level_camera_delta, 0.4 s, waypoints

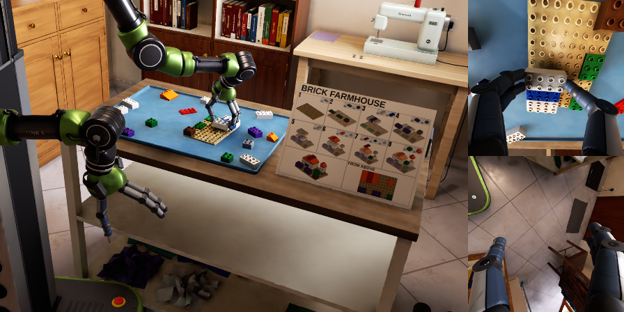R -181 695 915, 51 86 -5, 85 -52 -7, 126, tips 0 -75 146, 12 74 147, -12 74 147. L 11 769 1626, 1 100 -1, -88 1 47, 57, tips 0 36 145, 12 -38 146, -12 -38 146. Base. Camera 817, 3 49 87, 100 -7 0

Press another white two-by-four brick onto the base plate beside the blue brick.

R500500500i500500500m500500500 L504510502500500500485t500469490i500527494m500526495 B500500500
